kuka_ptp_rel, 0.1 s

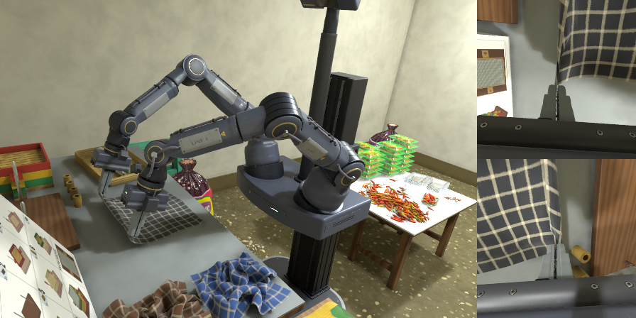R joints 8 47 8 74 -35 42 -75, 657 -252 849, 36 1 -93, 93 1 36, 2. L joints -13 60 15 65 -51 52 -44, 656 22 851, 36 0 -93, -93 0 -36, 2. Torso joints 446. Base. Camera 904 759 1390, -57 -72 -39, -80 59 7

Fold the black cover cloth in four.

R: PTP_REL {A1 0.01, A2 0.13, A3 0.04, A4 -0.24, A5 0.02, A6 0.10, A7 -0.07}
R: GRIP(0.5)
L: PTP_REL {A1 0.01, A2 0.10, A3 0.03, A4 -0.23, A5 0.04, A6 0.09, A7 -0.13}
L: GRIP(0.0)
